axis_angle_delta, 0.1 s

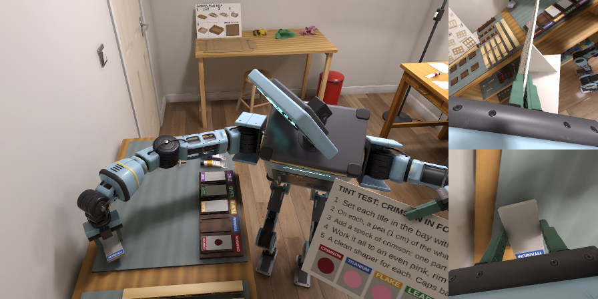R 592 -608 59, -1 0 -100, -77 64 1, 58. L 444 265 367, 18 -75 -64, -84 22 -49, 3. Base. Camera 1049 -23 972, -74 -25 -63, -32 95 -1

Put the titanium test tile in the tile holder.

right position: -1.1 1.7 1.6; rotation: 0.00 0.00 1.00 12.3; gripper: 5.2
left position: 0.0 0.0 0.1; rotation: -0.26 -0.97 0.01 0.3; gripper: 0.4
base: 0.0 0.0 0.0
